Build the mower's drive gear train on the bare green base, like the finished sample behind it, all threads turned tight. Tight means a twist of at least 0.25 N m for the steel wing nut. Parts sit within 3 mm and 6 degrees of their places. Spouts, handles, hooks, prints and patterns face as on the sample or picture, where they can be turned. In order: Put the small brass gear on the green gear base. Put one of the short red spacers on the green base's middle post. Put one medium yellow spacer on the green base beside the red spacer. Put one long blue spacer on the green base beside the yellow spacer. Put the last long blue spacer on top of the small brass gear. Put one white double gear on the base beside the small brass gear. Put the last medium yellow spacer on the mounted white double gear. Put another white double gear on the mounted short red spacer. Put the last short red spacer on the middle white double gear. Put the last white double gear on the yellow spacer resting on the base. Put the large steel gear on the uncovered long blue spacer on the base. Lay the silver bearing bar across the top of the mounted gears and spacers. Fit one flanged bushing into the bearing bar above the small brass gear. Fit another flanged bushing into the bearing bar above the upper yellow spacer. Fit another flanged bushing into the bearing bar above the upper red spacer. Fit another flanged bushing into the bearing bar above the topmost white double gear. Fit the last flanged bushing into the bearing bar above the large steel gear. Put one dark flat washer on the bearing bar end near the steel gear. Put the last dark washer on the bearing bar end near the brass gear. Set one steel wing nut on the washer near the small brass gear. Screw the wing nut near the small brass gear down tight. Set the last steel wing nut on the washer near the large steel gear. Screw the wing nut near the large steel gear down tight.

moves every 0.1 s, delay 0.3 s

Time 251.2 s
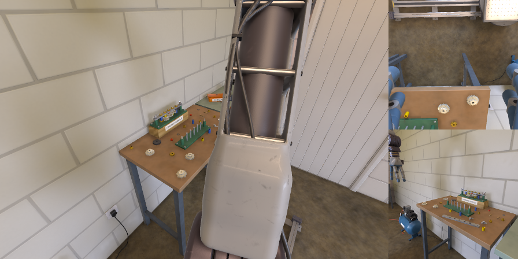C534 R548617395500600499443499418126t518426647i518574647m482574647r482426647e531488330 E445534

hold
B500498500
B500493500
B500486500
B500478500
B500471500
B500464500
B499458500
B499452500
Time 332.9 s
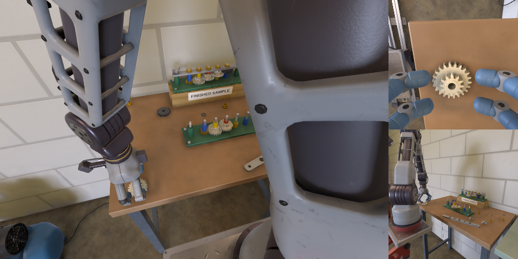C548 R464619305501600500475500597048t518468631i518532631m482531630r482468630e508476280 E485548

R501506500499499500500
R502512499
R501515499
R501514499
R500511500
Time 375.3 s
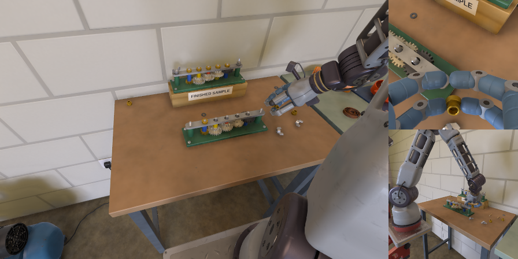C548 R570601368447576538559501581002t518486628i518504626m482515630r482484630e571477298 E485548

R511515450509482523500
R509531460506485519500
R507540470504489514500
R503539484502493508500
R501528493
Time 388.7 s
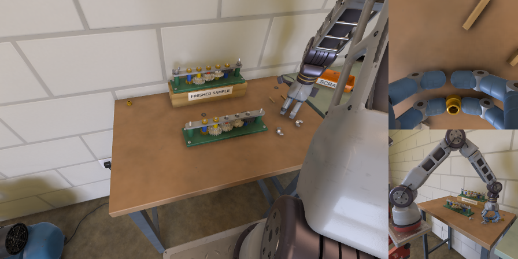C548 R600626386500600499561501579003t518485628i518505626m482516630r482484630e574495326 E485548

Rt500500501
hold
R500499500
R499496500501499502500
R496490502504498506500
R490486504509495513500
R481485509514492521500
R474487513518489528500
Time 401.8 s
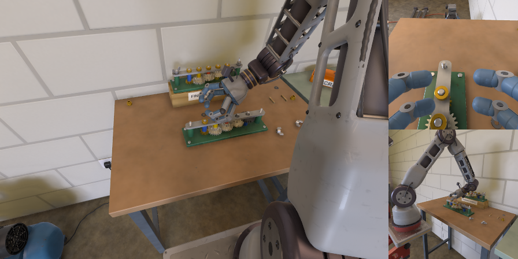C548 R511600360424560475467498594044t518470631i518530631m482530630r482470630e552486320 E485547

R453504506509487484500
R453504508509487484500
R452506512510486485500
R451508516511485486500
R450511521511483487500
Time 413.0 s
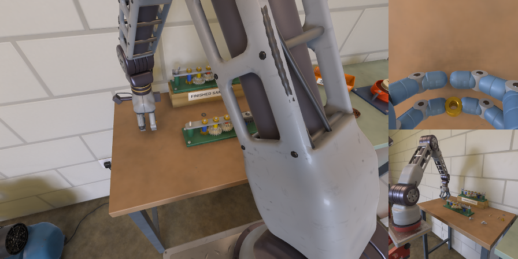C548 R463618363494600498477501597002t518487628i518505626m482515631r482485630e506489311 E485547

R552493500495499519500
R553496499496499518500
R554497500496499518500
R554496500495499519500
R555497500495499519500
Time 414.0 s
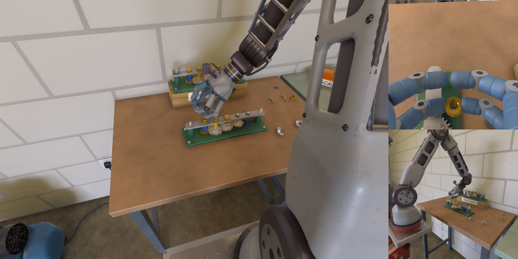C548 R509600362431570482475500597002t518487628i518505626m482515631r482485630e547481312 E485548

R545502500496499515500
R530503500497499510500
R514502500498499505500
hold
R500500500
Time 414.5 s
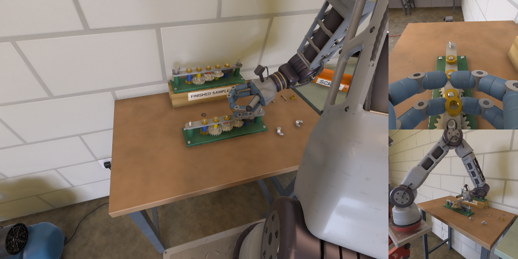C548 R535599362413544477475500597002t518487628i518505626m482515631r482485630e569492324 E485548

R500500500
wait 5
R500502500501500502500
R501504500502499503500
R501507500
R500508500
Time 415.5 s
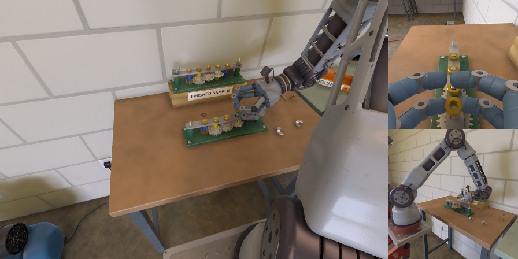C548 R537599362412542476474500597002t518487628i518505626m482515631r482485630e572495326 E485548

R499509501
R500509501
R500506500
R500503500
hold
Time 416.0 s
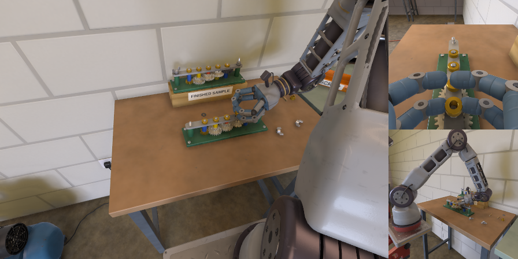C548 R537602362412540476473498596002t518487628i518505626m482515631r482485630e574498329 E485548

hold
hold
Rm500489495r500511495
Rt500495501i500507502m500496497r500504497
Rt500488502i500518504m500507499r500493499
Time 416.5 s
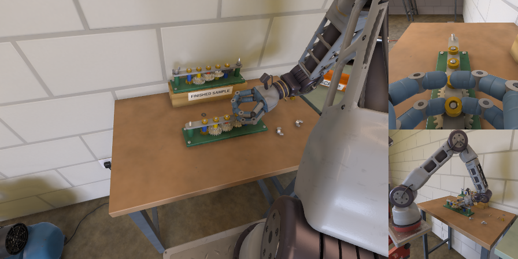C548 R537604362412540476473498596002t518487628i518505626m482515630r482485630e574499330 E485548

Rt500485504i500523504m500514500r500486500
Rt500488504i500519503m500515501r500486501
Rt500494502m500510501
R500501500m500504500r500496500
Rr500499500
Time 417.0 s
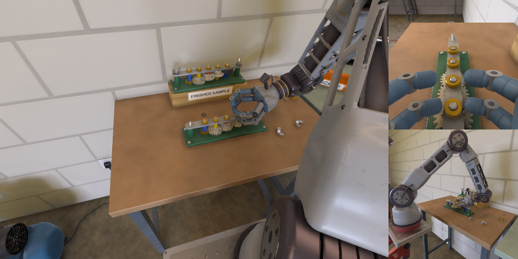C548 R537604362412540476473498596033t518473631i518523630m482524630r482476630e574499330 E485548

R500501500t500500499
hold
R500499500500499500500
R502492501501495498500
R506485503502490495500
R517481509504480490500
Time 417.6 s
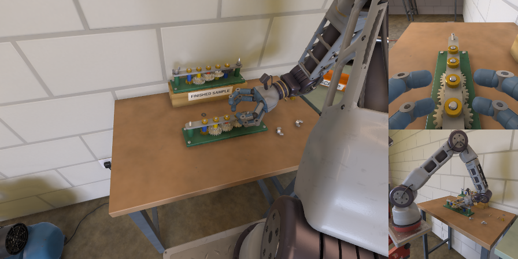C548 R537604362412540476473498596044t518470631i518530631m482530631r482470631e574499330 E485548

R530482517506470486500
R543487525510463484500
R552494529513459484500
R558499531516458485500
R561502532518458487500
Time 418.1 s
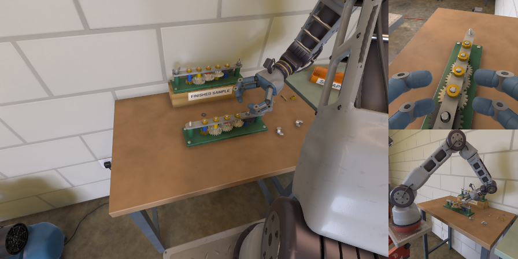C548 R547597367431555453442498582044t518470631i518530631m482530631r482470631e570497330 E485548

R562503532520458490500
R562503533521457493500
R562502533522458497500
R561505534522458500500
R559511532522458503500
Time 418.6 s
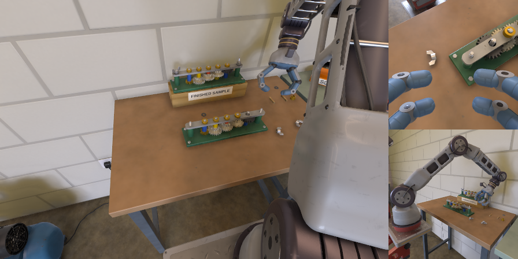C548 R578598383487582445402498521045t518470631i518530631m482530631r482470631e566503336 E485548

R554520530522457506500
R544534525521458510500
R533543520518460511500
R520542512513470510500
R510532506508480507500
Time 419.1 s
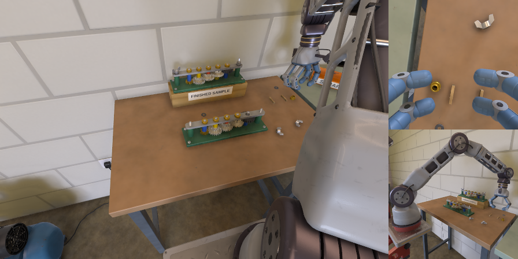C548 R608605400509598481414498448045t518470631i518530631m482530631r482470631e572501333 E485548

R503518501504490503500
hold
R500500500501500500500
R500501500
R500502500t500503500i500498500m500498500r500502500
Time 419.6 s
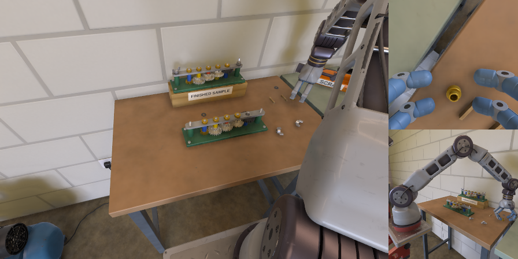C548 R615620405500600499441499419045t518470631i518530631m482530631r482470631e581506334 E485547

R500506500t500507500i500494500m500494500r500506500
R500511500500500501500t500510500i500491500m500491500r500509500
R500513500t500511499i500489500m500489500r500511500
R500511500i500489500m500489500r500511500
R500507500t500506500i500489500m500489500r500511500
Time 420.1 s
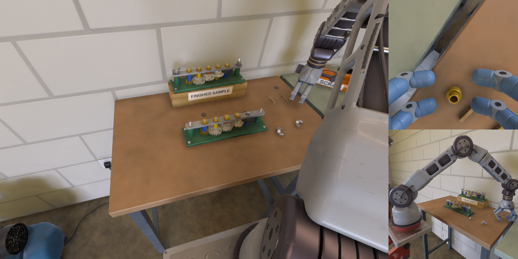C548 R615622405500600499441499419036t518475631i518527631m482527631r482473631e581506334 E485548

R500504499t500505500i500495500m500495500r500505500
Rt500506500i500495500m500501500r500500499
Rt500495499i500498499m500496498r500504498
Rt500496498i500495497m500492496r500508496
R500501500t500499497i500493495m500488494r500511495
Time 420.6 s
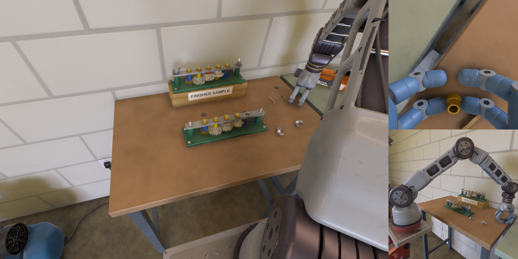C548 R615625405499600499441499419012t518486631i518513631m482516631r482484632e582509335 E485548

Ri500493495r500512494
Ri500496498
hold
hold
hold
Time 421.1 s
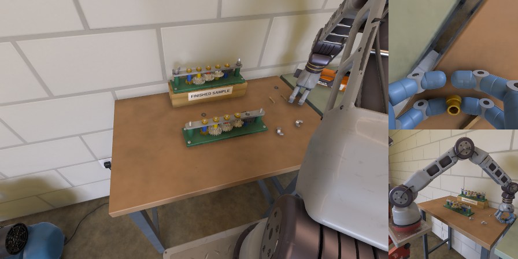C548 R615626405499600499441499419004t518486628i518505626m482515630r482485630e582509335 E485548

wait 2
R500499500
R500497499500500499500
R500491493497503495500
R501485484492507490500
R504484466484512483500
R506486450478517477500
R508490440473519475500
R509492438471520475500
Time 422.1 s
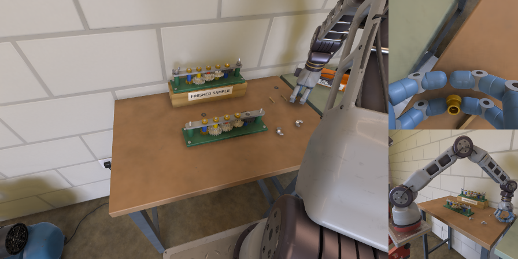C548 R615623402506600494437499422002t518486627i518504626m482515630r482485630e580506334 E485548

R509495438468520477500
R508495438467520480500
R508499439465520483500
R508502443466519485500
R506507458473514489500
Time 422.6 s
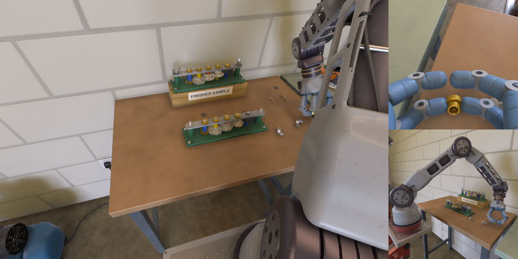C548 R620617375533581451417499444002t518486627i518504626m482515630r482485630e574507337 E485547

R504508474482509494500
R502506488491505498500
hold
hold
hold
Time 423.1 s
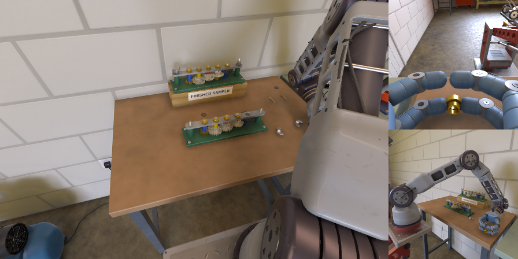C548 R624616346527533410404500472002t518486627i518504626m482515630r482485630e583524345 E485548

R500502500r500511495
Rt500496501i500506502m500495497r500505497
R500502500t500489503i500517504m500506499r500494499
R500501500t500485503i500524504m500514500r500486500
R500501501i500520503m500515501r500485501
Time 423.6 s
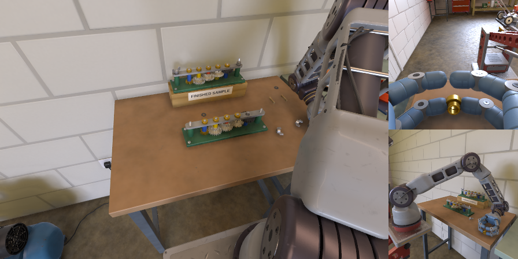C548 R624617345525531408404500473003t518486627i518504626m482515630r482485630e584526346 E485548

R499500501501500500500m500510501r500490501
R499500501506500501500m500504500
R500500499512500503500
R501500497521500506500
R501501496530500508500
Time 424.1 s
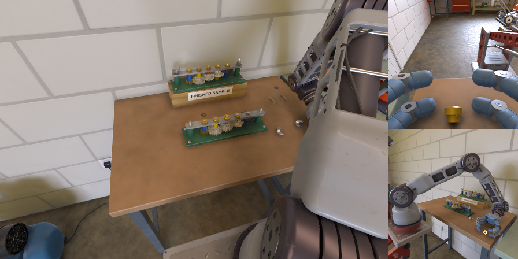C548 R624618345525532409404500473043t518470631i518529631m482530631r482471631e584526346 E485548

R501501496535500509500
R501502496536500510500
R501503497536500511500
R501503497537500510500
R500504498536500510500
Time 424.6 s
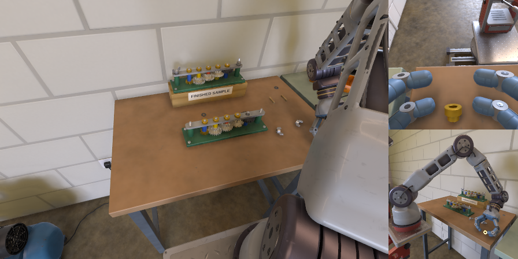C548 R624620344518572433404500473044t518470631i518530631m482530630r482470631e583507333 E485548

R500503499534500509500
R501503501527500507500
R501501500519500505500
R501501500510500502500
hold
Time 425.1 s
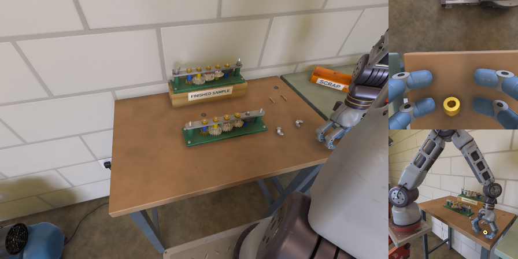C548 R623623345503599487404499473044t518470631i518530631m482530630r482470631e585487309 E485547

hold
hold
R500502501499499501500t500506500i500496500m500497500r500504500
R500504502499498501500t500510500i500493500m500493500r500507500
R501504502t500512500i500490500m500490500r500510500
R501503501500499500500t500509500i500489500m500489500r500511500
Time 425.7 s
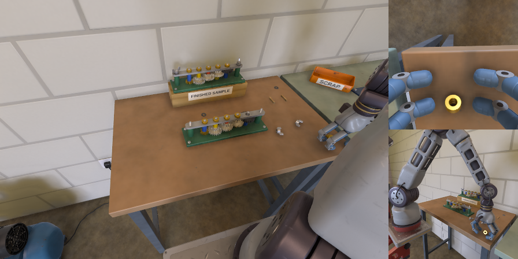C548 R623623345500600500404500473044t518470631i518530631m482530630r482470631e586484303 E485548

R500503500500499500500t500506500i500489500m500489500r500511500
Rt500504500i500489500m500489500r500510500
Rt500505500i500495500m500495500r500505500
Rt500497500i500499499m500499499r500502499
Rt500496499i500498498m500495497r500505497
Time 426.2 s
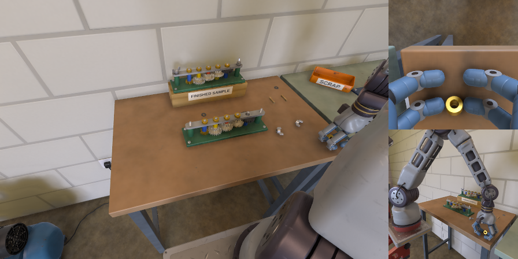C548 R624625346499600499404499471017t518484631i518517631m482518631r482483631e587486304 E485548

Rt500498498i500495496m500491495r500509495
Rt500503497i500492495m500488494r500512493
Rm500489494
Ri500496498r500511494
Ri500499500
